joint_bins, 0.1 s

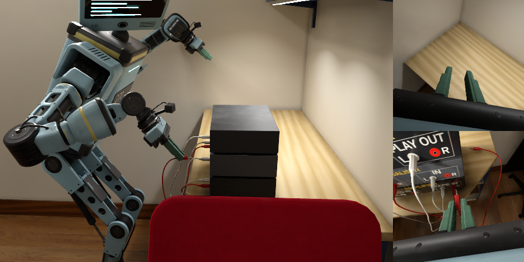R joints -6 61 39 138 -121 72 22, 410 -432 140, 64 5 -77, 8 -100 1, 11. L joints 157 59 -100 138 -107 104 101, 450 307 348, 64 38 -66, 50 -86 -1, 26. Torso joints 393. Base. Camera 561 -1426 551, -9 94 -32, 100 9 -1

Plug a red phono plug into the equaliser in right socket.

132 132 118 126 122 124 135 0 128 128 128 128 128 128 128 61 128 128 128 128
